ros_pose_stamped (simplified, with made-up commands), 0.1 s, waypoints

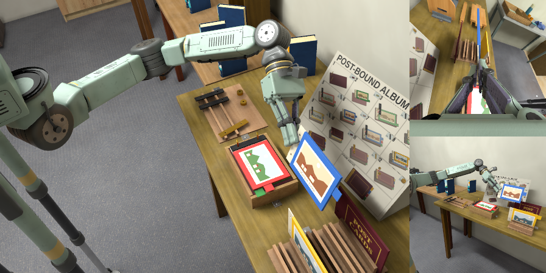R 685 -336 180, -39 -75 -54, -91 22 34, 2. Camera 281 -781 817, 28 65 -71, 84 -53 -15
pose: {position: {x: 0.6845, y: -0.3357, z: 0.1797}, orientation: {x: 0.603, y: -0.638, z: 0.159, w: 0.452}}
gripper: {position: 0.0018}

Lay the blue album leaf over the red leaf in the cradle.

pose: {position: {x: 0.6831, y: -0.3012, z: 0.1734}, orientation: {x: 0.629, y: -0.588, z: 0.066, w: 0.504}}
gripper: {position: 0.0002}
